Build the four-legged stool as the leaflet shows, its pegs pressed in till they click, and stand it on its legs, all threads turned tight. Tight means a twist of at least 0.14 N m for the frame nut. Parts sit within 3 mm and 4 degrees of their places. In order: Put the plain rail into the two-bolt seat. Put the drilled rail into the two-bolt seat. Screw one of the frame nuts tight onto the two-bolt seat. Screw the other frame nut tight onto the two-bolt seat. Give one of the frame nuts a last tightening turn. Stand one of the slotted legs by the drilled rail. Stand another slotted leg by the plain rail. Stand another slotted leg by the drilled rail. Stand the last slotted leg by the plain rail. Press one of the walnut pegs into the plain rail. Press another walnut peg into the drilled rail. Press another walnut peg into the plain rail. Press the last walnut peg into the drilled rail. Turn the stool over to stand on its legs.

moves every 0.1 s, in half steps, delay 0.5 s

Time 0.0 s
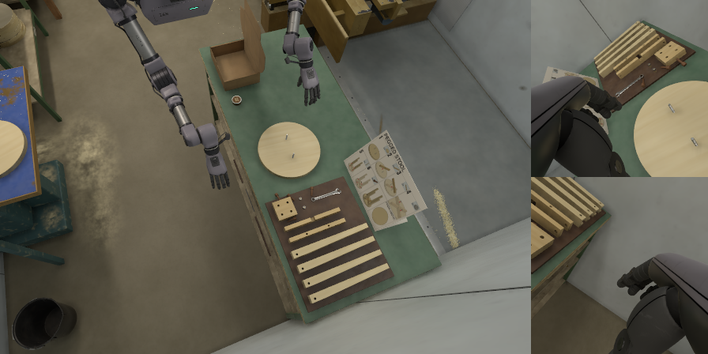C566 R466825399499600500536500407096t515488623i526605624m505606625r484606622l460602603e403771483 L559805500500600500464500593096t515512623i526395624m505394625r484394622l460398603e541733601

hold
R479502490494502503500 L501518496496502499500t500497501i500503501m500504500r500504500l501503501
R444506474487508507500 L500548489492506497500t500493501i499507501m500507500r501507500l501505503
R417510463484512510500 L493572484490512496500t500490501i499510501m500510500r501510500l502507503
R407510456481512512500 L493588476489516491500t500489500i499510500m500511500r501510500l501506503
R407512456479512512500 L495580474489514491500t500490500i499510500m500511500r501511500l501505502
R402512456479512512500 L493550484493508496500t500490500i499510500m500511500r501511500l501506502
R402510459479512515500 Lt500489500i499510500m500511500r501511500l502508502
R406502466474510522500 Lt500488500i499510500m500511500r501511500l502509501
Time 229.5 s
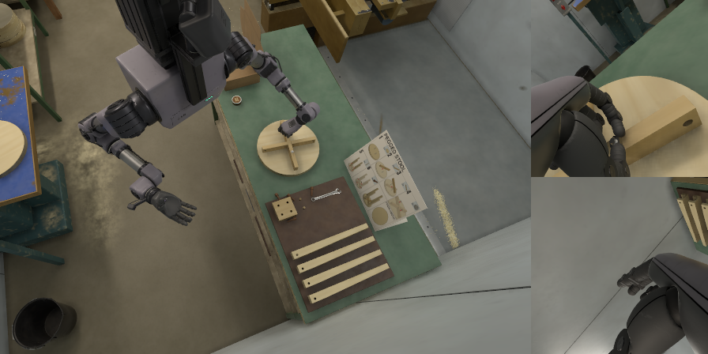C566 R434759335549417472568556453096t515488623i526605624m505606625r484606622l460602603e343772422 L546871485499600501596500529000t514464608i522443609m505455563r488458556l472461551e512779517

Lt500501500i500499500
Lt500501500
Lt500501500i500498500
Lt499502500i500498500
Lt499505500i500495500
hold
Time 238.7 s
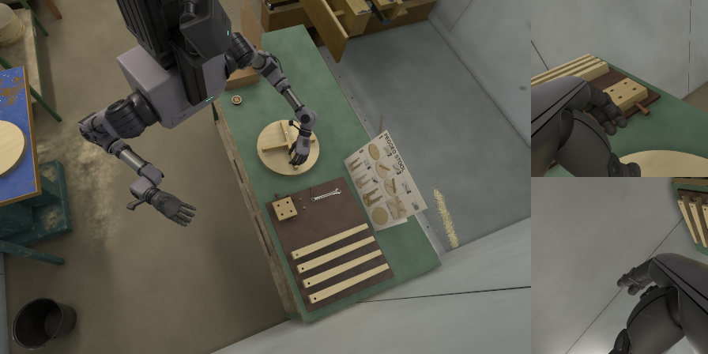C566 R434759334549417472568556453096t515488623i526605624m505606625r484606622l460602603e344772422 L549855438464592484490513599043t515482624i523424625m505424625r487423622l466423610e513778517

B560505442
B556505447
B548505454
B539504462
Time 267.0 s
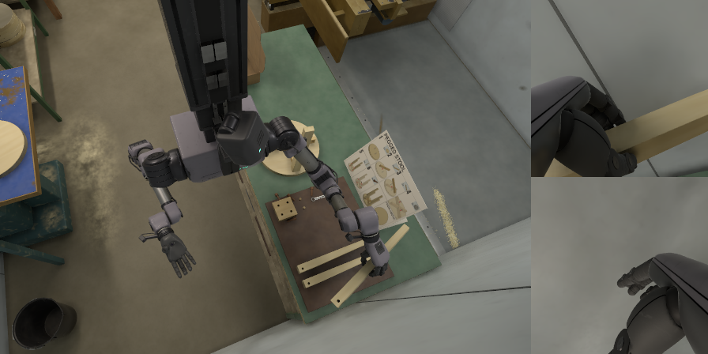C566 R432792298535417456546556431096t515488623i526605624m505606625r484606622l460602603e380804413 L613801296500595467443527578026t515472624i523430625m505432625r487434621l468436610e578813392

L500396525485478481500
L500434514489486489500
hold
L501498499
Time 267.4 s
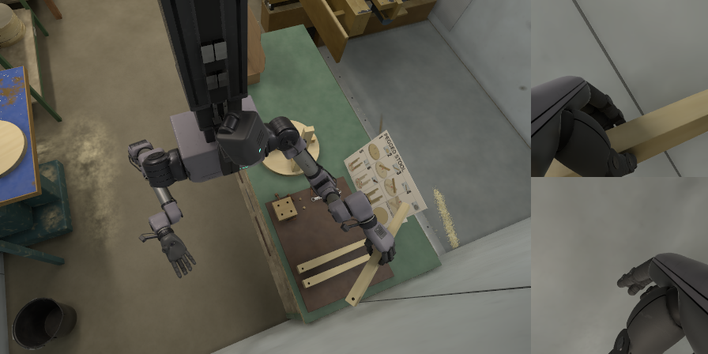C566 R432792298535417456546556431096t515488623i526605624m505606625r484606622l460602603e380804413 L612776303521589459436544563026t515472624i523430625m505432625r487434621l468436610e577811382

L501498499
B499499501
Li499518495l499501499 B498495506
B495487516
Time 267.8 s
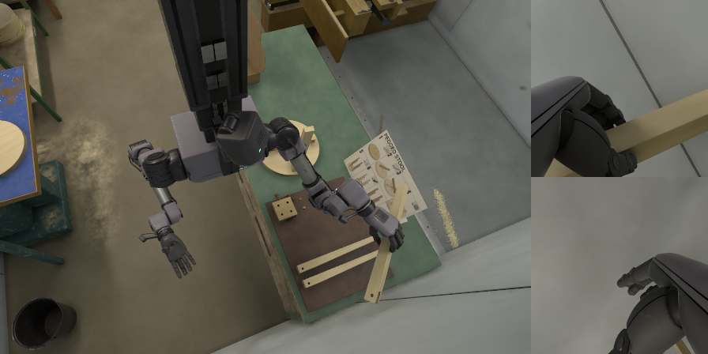C566 R432792297535417456546556431096t515488623i526605624m505606625r484606622l460602603e380804413 L612755308537580454433558547026t516472624i523431625m505432625r488434621l468436610e573807367

B491477528
Ll499502500 B488468539
Ll499501500 B486460548
L499498499501500499500 B484453558
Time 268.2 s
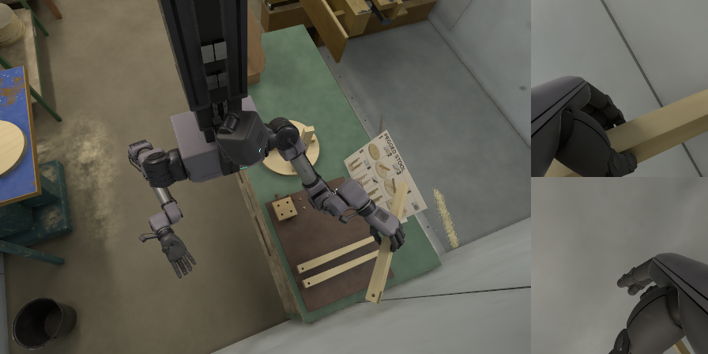C566 R432792298535417456546556431096t515488623i526605624m505606625r484606622l460602603e380804413 L613755308538580454433558547026t516472624i522431625m505432625r488434621l468436610e572807367

Li499519494l499502500 B483446566
Ll499502500 B481441571
Lt503465485l499502500 B481439573
Ll499502500 B480437576
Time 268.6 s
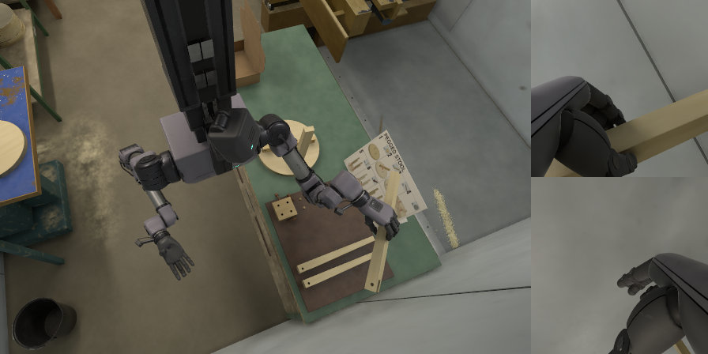C566 R430792295538417459551556435096t515488623i526605624m505606625r484606622l460602603e369804406 L609755320541581457430558542026t516472624i523430625m505432625r488434621l468436609e565807375

Ll499501500 B480437577
Ll499501500 B480438576
Ll499501500 B481440572
Ll499501500 B482444568
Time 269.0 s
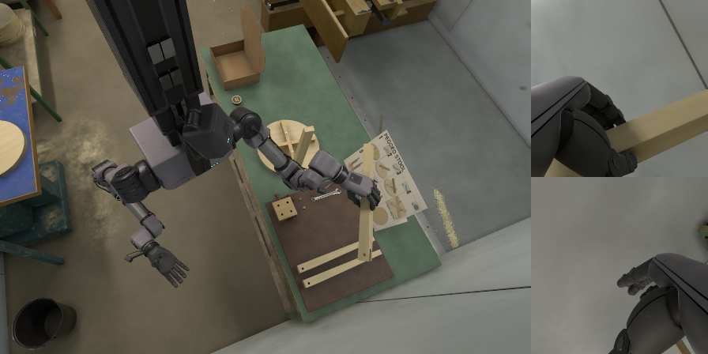C566 R426792287545417467563556446096t515488623i526605624m505606625r484606622l460602603e345805384 L597755346549581467423558528026t516472624i523430625m505432625r488434621l469437609e542807391

Ll499501500 B484451560
Ll499501500 B486458552
Ll499501500 B489466541
Ll499501500 B491475531
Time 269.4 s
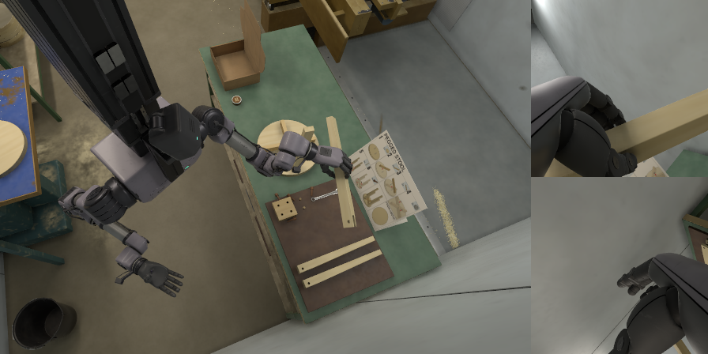C566 R423792276552417479574556462096t515488623i526605624m505606625r484606622l460602603e323805352 L576755373555581479419558509026t516472624i523430625m505432625r488434621l469437609e513807405

Ll499501499 B493483522
Ll499501499 B497492510
Ll499502500
Li499518495l498501500
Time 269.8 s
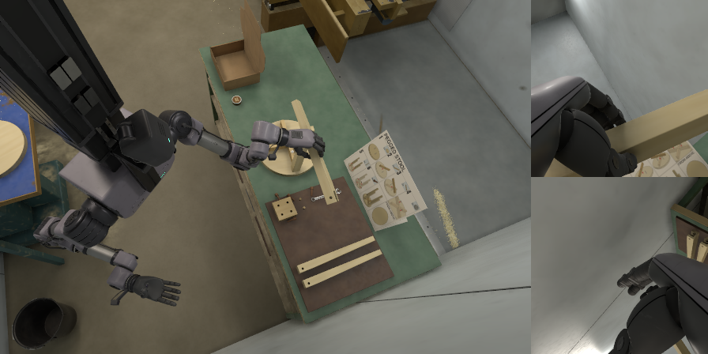C566 R423792267555417489580556477096t515488623i526605624m505606625r484606622l460602603e310805323 L555755392558581490419558494026t516472624i523430625m505432625r488434621l468436609e486807411

Ll498501500
Ll499502500
Ll498501500
Ll498502500
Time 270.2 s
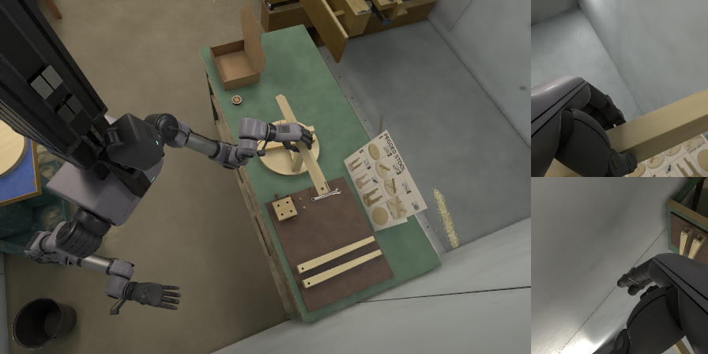C566 R423792264556417493581556482096t515488623i526605624m505606625r484606622l460602603e307804311 L546755397559581494419558488026t516472624i523430625m505432625r488434621l468436609e477807411

Ll498502500
Ll498502500
Ll498502500
L499500501l498501500
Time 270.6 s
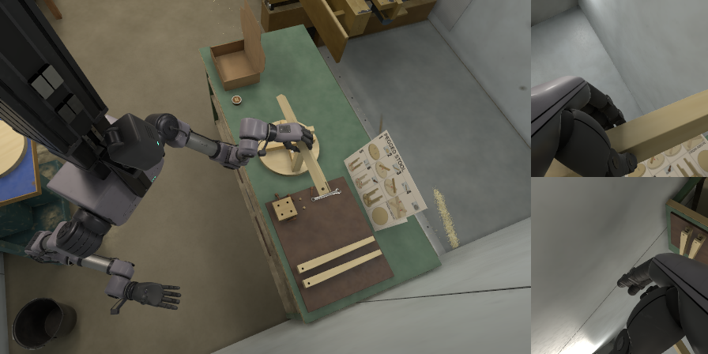C566 R424792264556417493581556482096t515488623i526605624m505606625r484606622l460602603e307804311 L547755397559581494419558488026t516472624i523430625m505432625r488434621l468436609e477807411

L490522518514494509500l498501500
L480552539531488517500l498501500
L475568549539484523500l498501500
L472570552541484525500r500504499l498501500
L472570552539484526500l498502499
L472570552539484526500l498502499
L474570551541484527500l498502500
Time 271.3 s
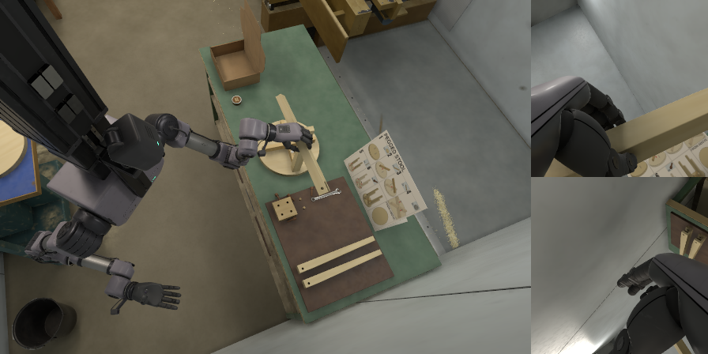C566 R424792264556417493581556482096t515488623i526605624m505606625r484606622l460602603e307804311 L546757399557582498418556489026t516472624i523430625m505432625r488434621l468436609e476808411

L472568549541484527500l498501500
L472568549541484527500t502465485l498501500
L472568549539484526500l498502500
L472568549538486527500l498501500
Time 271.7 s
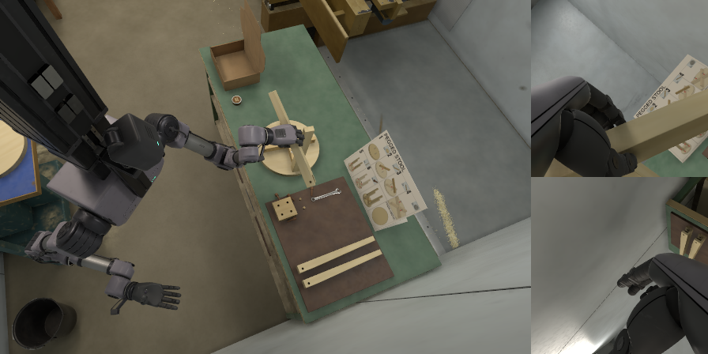C566 R424792264556417493581556482096t515488623i526605624m505606625r484606622l460602603e307804311 L539773411540587529410543494026t516472624i523430625m505432625r488434621l468436609e469814413

L471568548539486529500l498502500
L471566548541486527500l498502500
L472566546539486526500l498502500
L471566548539486526500l498502500
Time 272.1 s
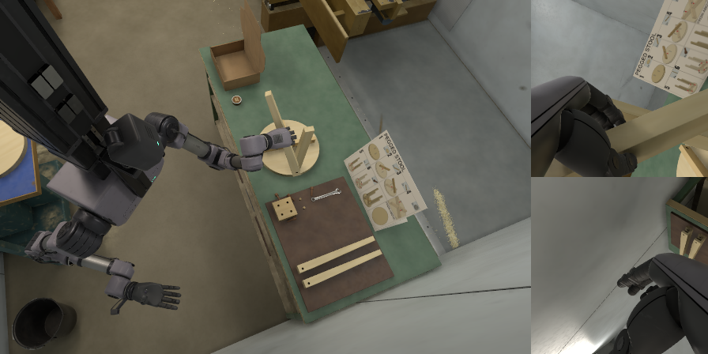C566 R424792264556417493581556482096t515488623i526605624m505606625r484606622l460602603e307804311 L532789424517579558404526493026t516472624i523430625m505432625r488434621l468436609e459820416

L470566546536486526500l498502499
L475562535528490520500l498502499
L486552520517496512500l498502500
L493532507507498504500l497501500
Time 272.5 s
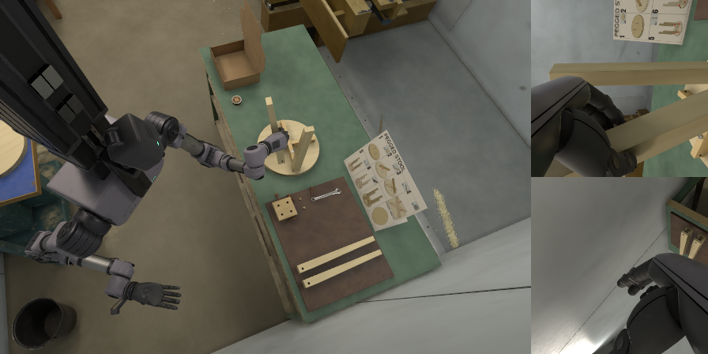C566 R424792264556417493581556482096t515488623i526605624m505606625r484606622l460602603e307804311 L525803435495560580401508487026t515472624i523430625m505432625r488434621l468436609e448824421

Ll497501500
Ll498502500
Ll498501500
Ll498501500
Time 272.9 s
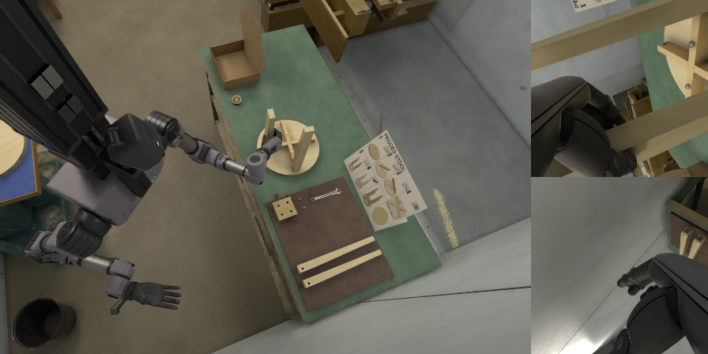C566 R424792264556417493581556482096t515488623i526605624m505606625r484606622l460602603e307804311 L518817446478534592403495478026t515472624i523430625m505432625r488434621l468437609e439827427

Ll498502500
L503498500t503466485l498502500
Ll498502500
Ll498502500
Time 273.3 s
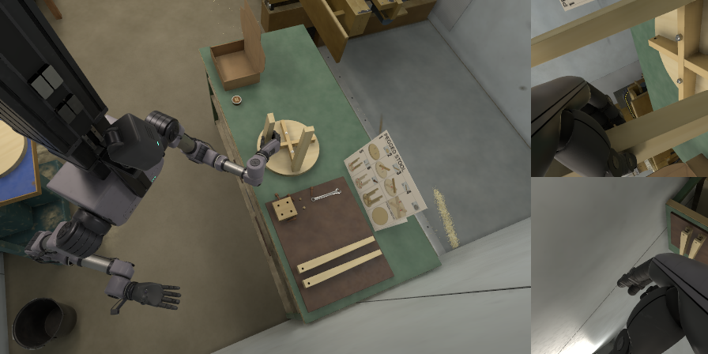C566 R424792264556417493581556482096t515488623i526605624m505606625r484606622l460602603e307804311 L517821446476530592403494477026t515472624i523430625m505432625r488434621l468436609e436827427

Ll498502500
Lt502466485l497502500
Ll497502500
L501502499501500501500l497502499
L501514499501500504500l497502499
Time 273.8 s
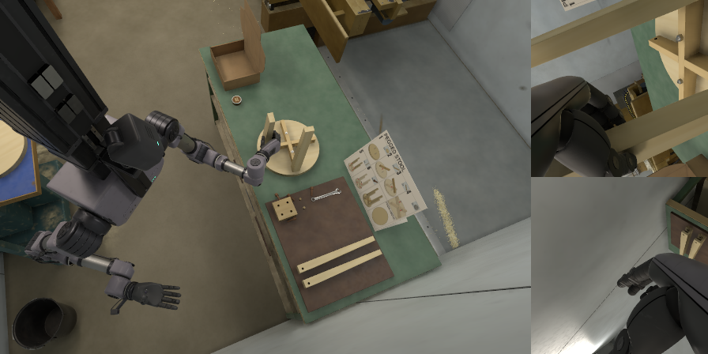C566 R424792264556417493581556482096t515488623i526605624m505606625r484606622l460602603e307804311 L517821446476530592403494477026t516472624i523430625m505432625r488434621l468436609e436827427

L501522499503502506500l497502500
L501520501l497501500
L500512503l497501500
L500504508l497502500
L496500515496500499500l497501500
L494496525489500497500l497501500
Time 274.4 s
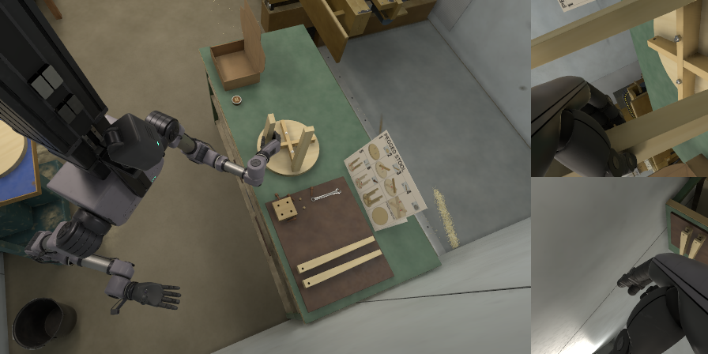C566 R424792264556417493581556482096t515488623i526605624m505606625r484606622l460602603e307804311 L517822446476529592403492477026t516472624i523430625m505432625r488434621l468436609e436827426

L494492531485500496500l497502500
L492490535482498495500l497502500
L492492535479500495500r500505499l497502500
L492496530482500495500l497502500
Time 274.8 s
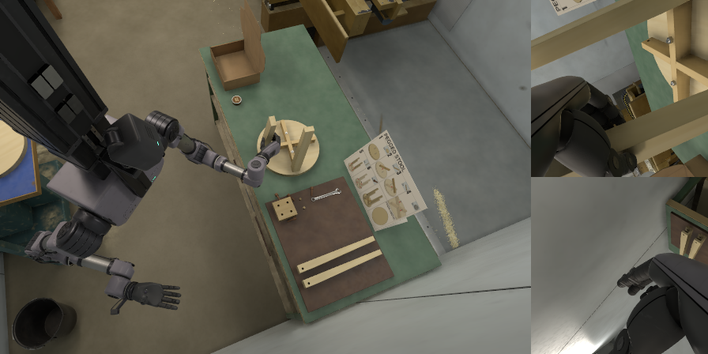C566 R424792264556417493581556482096t515488623i526605624m505606625r484606622l460602603e307804311 L517825447476528593403491478026t516472624i523430625m505432625r488434621l468436609e435827427

L494498520487500496500l497502500
L498502510492500497500l497502500
L499506504l497502500
Ll497502500
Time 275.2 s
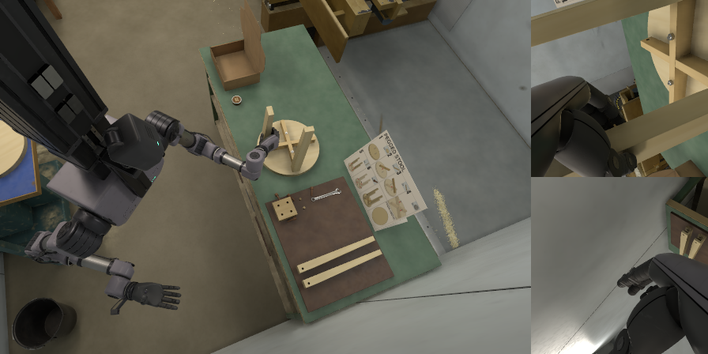C566 R424792264556417493581556482096t515488623i526605624m505606625r484606622l460602603e307804311 L516825453477539589403491478026t515472624i523430625m505432626r487434621l468436609e435824438

Ll497502500
Ll497502500
Ll497502499
Ll497502499
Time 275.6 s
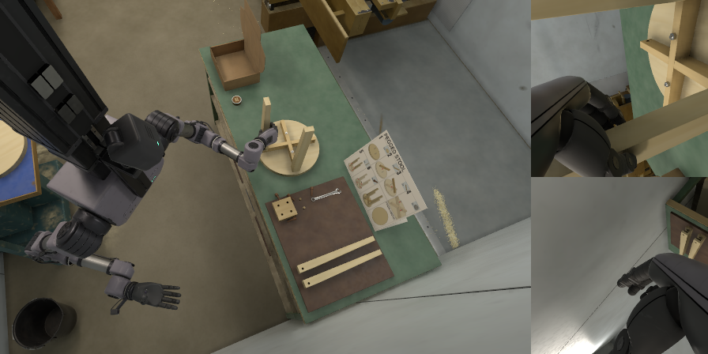C566 R424792264556417493581556482096t515488623i526605624m505606625r484606622l460602603e307804311 L514825458478549584402492480026t515472624i523430625m505432626r488434621l468436609e434819450

Ll497502500
L503504500l497501500
L506514500l497501500
L506524500l497501500
L504526499l497501500
L503522500r500506498l497501500
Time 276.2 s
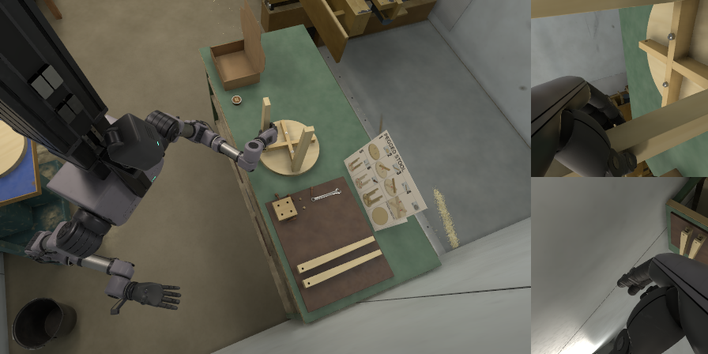C566 R424792264556417493581556482096t515488623i526605624m505606625r484606622l460602603e307804311 L514826458478549584402492480026t515472624i523430625m505432626r488434621l468436608e434819450

L504514501l497502500
L504510501l497502500
L503508500l497502500
L500506500l497502500
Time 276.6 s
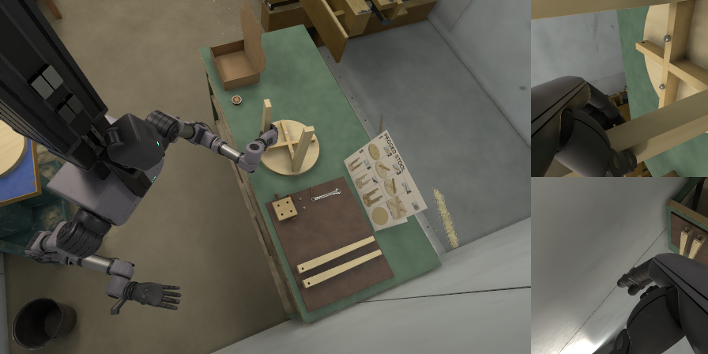C566 R424792264556417493581556482096t515488623i526605624m505606625r484606622l460602603e307804311 L515830458478549584402492479026t515472624i523430625m505432626r488434621l468436609e433820448

L499504499r500505498l497502500
Ll497502500
Ll497502500
L499502501l497502500
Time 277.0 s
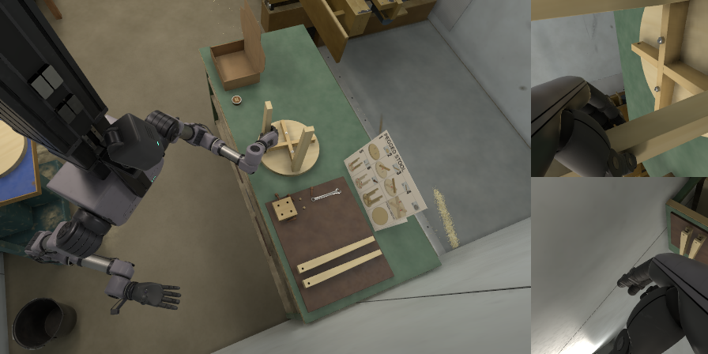C566 R424792264556417493581556482096t515488623i526605624m505606625r484606622l460602603e307804311 L516833458478549584402492479026t515472624i523430625m505432626r487434621l468435609e432821447

Lt502480494i500510498m500507498r500503499l498501500
L499504501t500498500i500501500m500501500r500501500
Lt500501500i500499500m500499500r500499500l500499500
hold
Lt500499500i500499500m500499500r500498500l500498500
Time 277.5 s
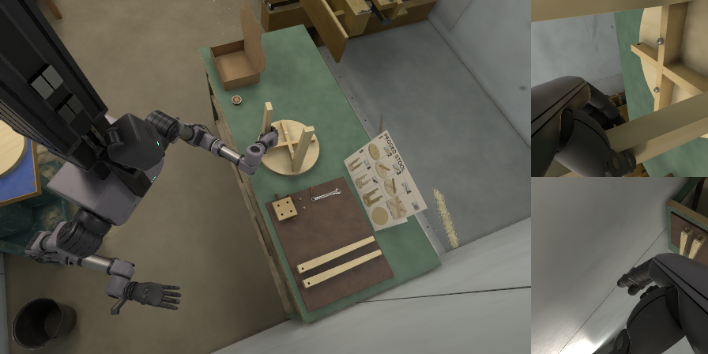C566 R424792264556417493581556482096t515488623i526605624m505606625r484606622l460602603e307804311 L516834458478549584402492480026t515472624i522431625m505432625r487433621l468435609e432821446

Lt500500499i500499500m500499500l500498500
Lt500503500i500495500m500495500r500495500l499495500
Lt501509500i501492500m500493500r499492500l498490500
hold
Lt501505500i500497500l499494500
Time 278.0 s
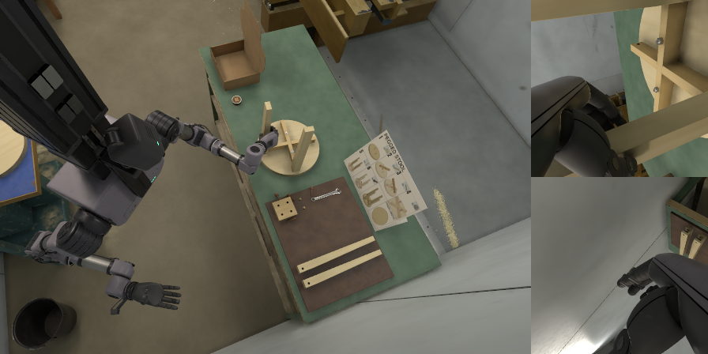C566 R424792264556417493581556482096t515488623i526605624m505606625r484606622l460602603e307804311 L516834458478549584402492479030t514475624i523429625m505431626r487433621l468435609e432821446

Lt500501500i500501500
Li500502500
L503496489i500502500
L509492466
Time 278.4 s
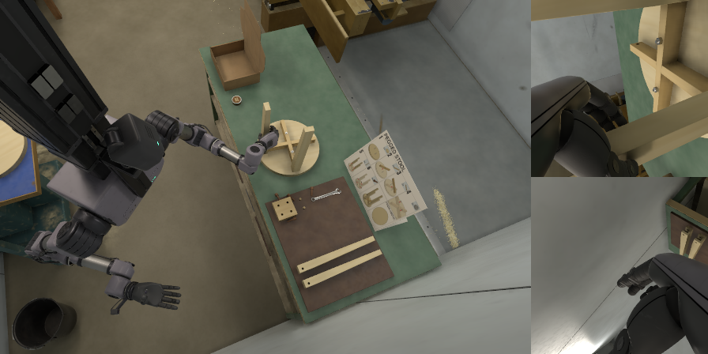C566 R424792264556417493581556482096t515488623i526605624m505606625r484606622l460602603e307804311 L516834458478549584402492480041t515480624i523423625m505425626r487426621l466427609e432821446

L513488451
L514486445
L512488458
L506494480
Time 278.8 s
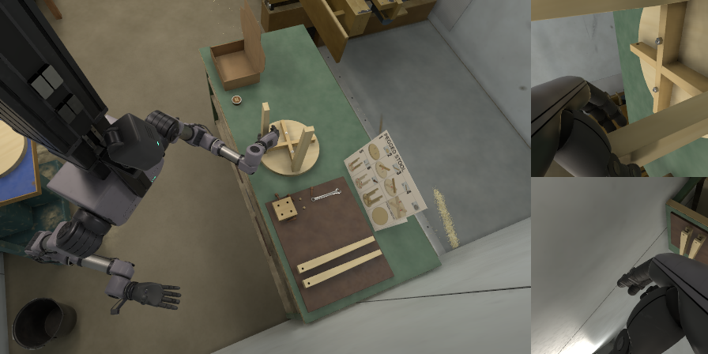C566 R424792264556417493581556482096t515488623i526605624m505606625r484606622l460602603e307804311 L516834458478549584402492480045t515483624i523423625m505423626r487424621l466423609e432821446

L501500496
hold
L500500500
hold
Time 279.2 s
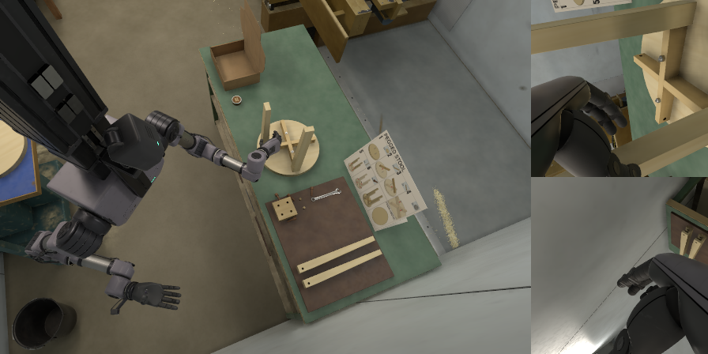C566 R424792264556417493581556482096t515488623i526605624m505606625r484606622l460602603e307804312 L518831447478549584402492480045t515483624i523423625m505423626r487424621l466423609e435825434

L504510485490506507500
L513530456470516518500
L518544438456524526500
L514548439453528529500
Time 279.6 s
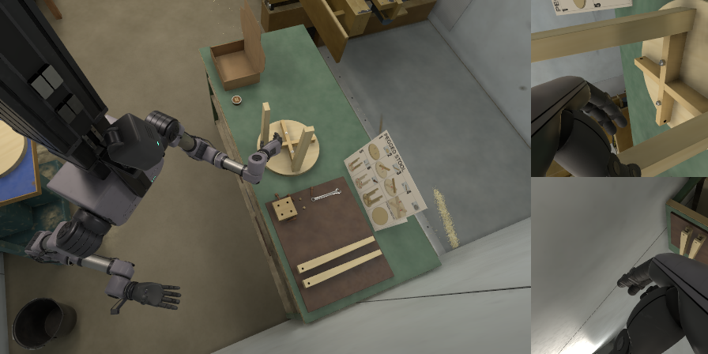C566 R424792264556417493581556482096t515488623i526605624m505606625r484606622l460602603e307804311 L519831446478549584402492479045t515483624i523423625m505423626r487424621l466423609e436826430

L508550445453528529500
L506552446451526530500
L506552446451526530500
L505552445450526529500
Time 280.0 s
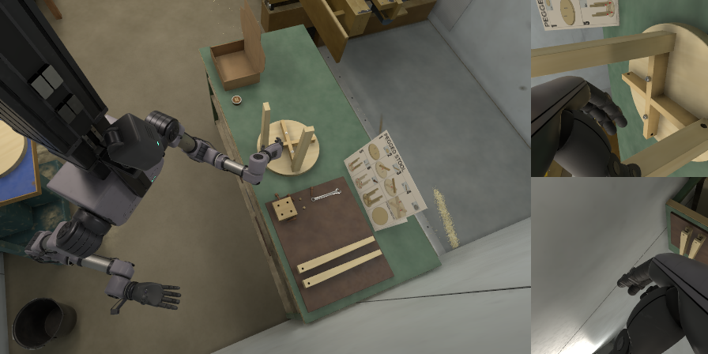C566 R424792264556417493581556482096t515488623i526605624m505606625r484606622l460602603e307804311 L521836440480559578402481490045t515483624i523423625m505423626r487424621l466423609e437827428

L502538459461520523500
L500518483480508511500
hold
hold
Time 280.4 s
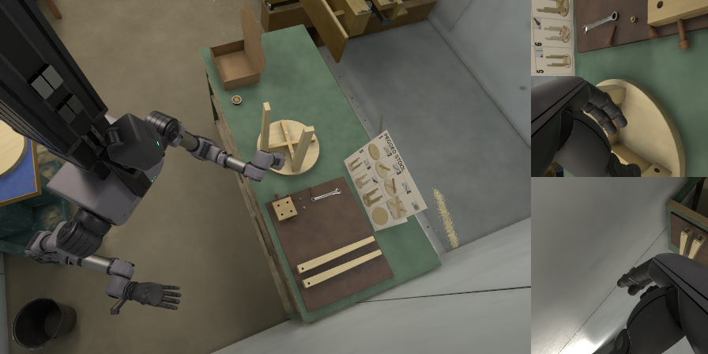C566 R424792264556417493581556482096t515488623i526605624m505606625r484606622l460602603e307804311 L523848426478579557411460520045t515483624i523423625m505423626r487424621l466423609e441825430

L500500500
hold
B501500499
B506503495
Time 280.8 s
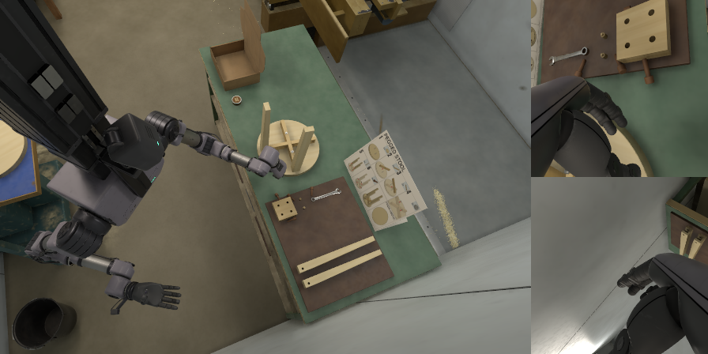C566 R424792264556417493581556482096t515488623i526605624m505606625r484606622l460602603e307804311 L523855419472586542420455540045t515483624i523423625m505423626r487424621l466423609e445822435

B516507486
B528512475
B539516465
B547519458
B553521453
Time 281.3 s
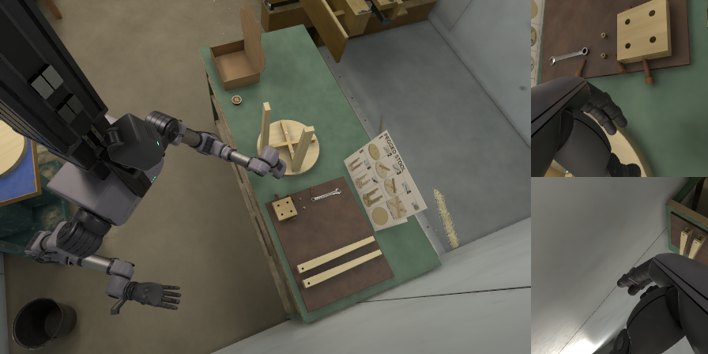C566 R424792264556417493581556482096t515488623i526605624m505606625r484606622l460602603e307804311 L523855418472587542420455540045t515483624i523423625m505423626r487424621l466423609e445822436

B557523450
B559523447
B557522449
B554521453
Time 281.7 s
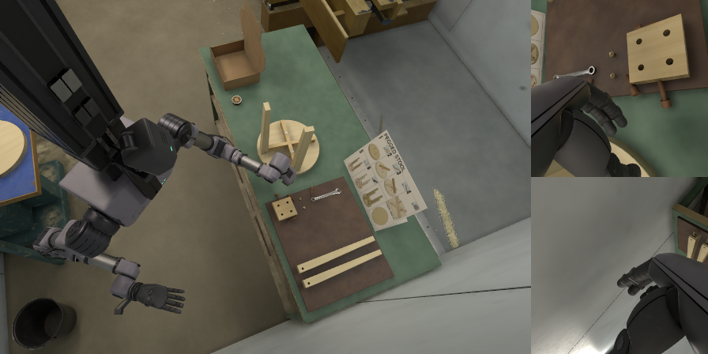C566 R429792261555417489579556476096t515488623i526605624m505606625r484606622l460602603e316804316 L539855408475587544423455545045t515483624i523423625m505423626r487424621l466423609e462822431

B547519458
B540516464
B529512473
B518508483
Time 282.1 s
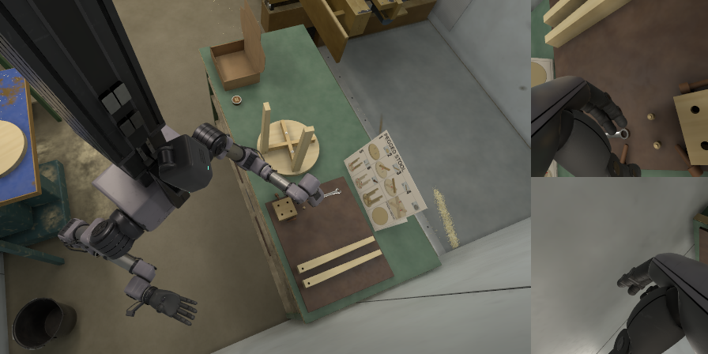C566 R440792253553417481575556465096t515488623i526605624m505606625r484606622l460602603e336804325 L571855381483587547430455556045t515483624i523423625m505423626r487424621l466423609e498822415

B507503493
hold
hold
hold
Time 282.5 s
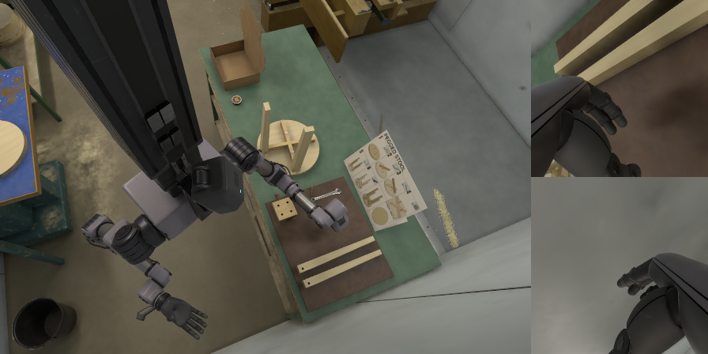C566 R448792244550417474570556455096t515488623i526605624m505606625r484606622l460602603e354804329 L595855354489587549438455565045t515483624i523423625m505423626r487424621l466423609e527822398

hold
hold
hold
L509502461481506512500
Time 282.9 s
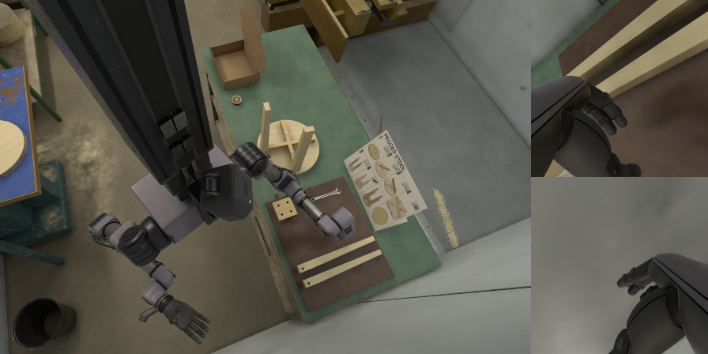C566 R449792242549417472568556453096t515488623i526605624m505606625r484606622l460602603e359804330 L599855348490587549440455567045t515483624i523423625m505423626r487424621l466423609e534822393

L521506421461514523500
L528502406453516529500
L523504406450516529500
L521504407447514529500
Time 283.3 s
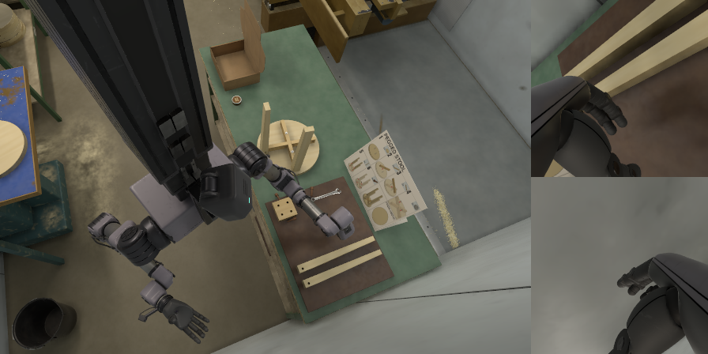C566 R449792242549417472568556453096t515488623i526605624m505606625r484606622l460602603e359804330 L599855348490587549440456567045t515483624i523423625m505423626r487424621l466423609e533822393

L520504408447512529500
L518502410446510527500
L515506418450508523500
L511526442463506516500
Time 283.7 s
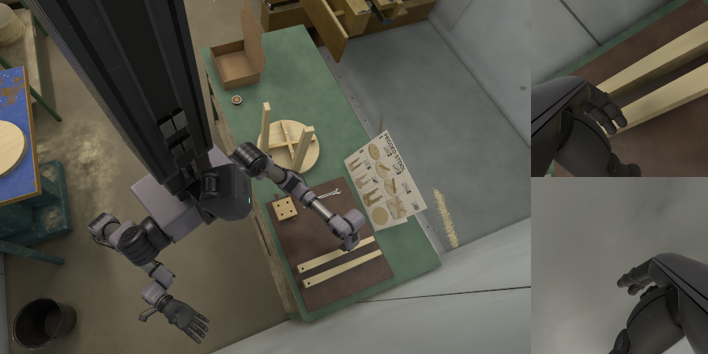C566 R449792242549417472568556453096t515488623i526605624m505606625r484606622l460602603e359804330 L603856331478594526455466583045t515483624i523423625m505423626r487424621l466423609e541819389

L505540470482502507500
L500532489491500503500
L500512497
hold
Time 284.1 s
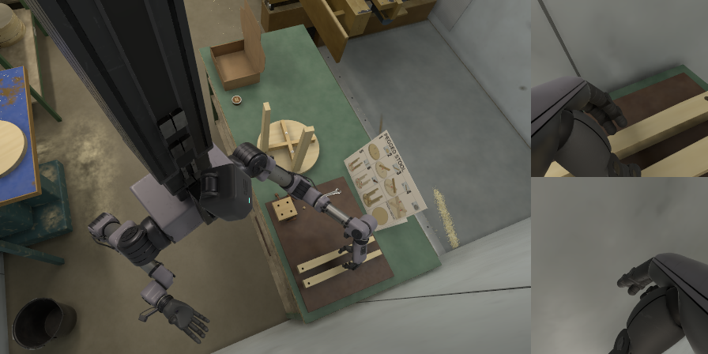C566 R449792242549417472568556453096t515488623i526605624m505606625r484606622l460602603e359804330 L606857310458591493468493594045t515483624i523423625m505423626r487424621l466423609e550813381

L500500500
hold
hold
hold
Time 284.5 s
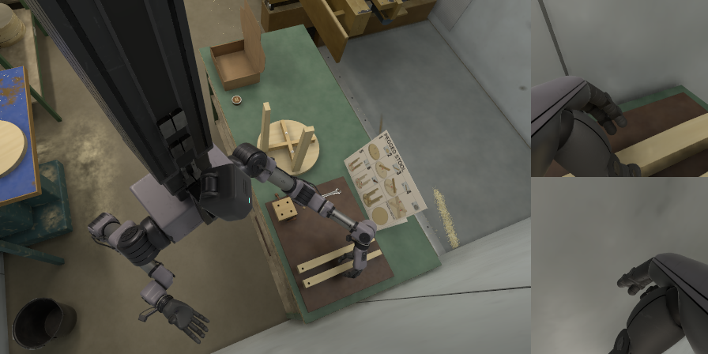C566 R449792242549417472568556453096t515488623i526605624m505606625r484606622l460602603e359804330 L607863304453586482470503595045t515483624i523423625m505423626r487424621l466423609e554810373

L499502501
hold
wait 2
L500518500
L500536500
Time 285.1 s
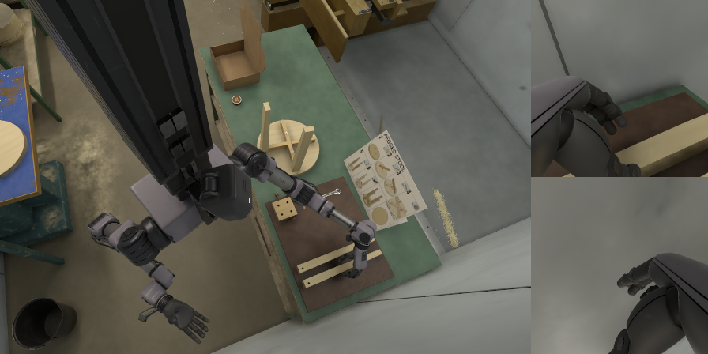C566 R449792242549417472568556453096t515488623i526605624m505606625r484606622l460602603e359804330 L607863304453587482470503595045t515483624i523423625m505423626r487424621l466423609e554810373

L500542500
L500540500
L500538500
L500536500
